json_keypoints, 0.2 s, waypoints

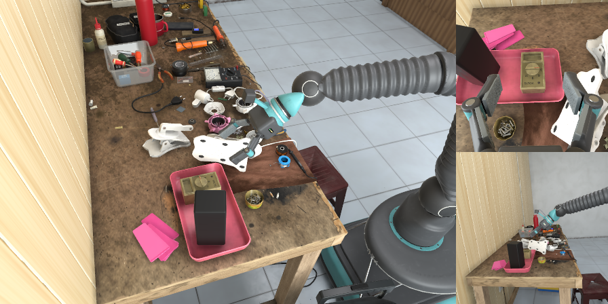R 688 -172 167, 81 0 -59, 0 -100 0, 78. Camera 879 366 765, -23 -64 -73, -95 30 3
{"arm": {"points": [590.9, -171.9, 238.1, 687.9, -123.4, 167.3, 687.7, -221.0, 167.4]}}

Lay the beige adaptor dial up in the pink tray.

{"done": true}
